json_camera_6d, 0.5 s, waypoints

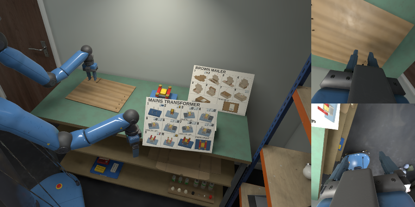R -122 232 1160, -4 76 65, 38 61 -69, 94. L -467 -188 1624, -1 76 65, -99 -11 12, 32. Base. Camera 1936, 4 -76 -65
{"right": {"position": [-0.122, 0.232, 1.160], "rotation": [0.922, -0.224, 0.315, 0.385, 0.614, -0.689], "gripper": 0.094}, "left": {"position": [-0.467, -0.188, 1.624], "rotation": [-0.165, 0.643, -0.748, -0.986, -0.113, 0.121], "gripper": 0.032}, "base": [0.000, 0.000, 0.000]}

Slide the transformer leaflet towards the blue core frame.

{"right": {"position": [-0.121, 0.234, 1.160], "rotation": [0.922, -0.224, 0.316, 0.385, 0.615, -0.689], "gripper": 0.094}, "left": {"position": [-0.353, -0.133, 1.591], "rotation": [0.163, 0.613, -0.773, -0.964, 0.265, 0.007], "gripper": 0.073}, "base": [0.000, 0.000, 0.000]}
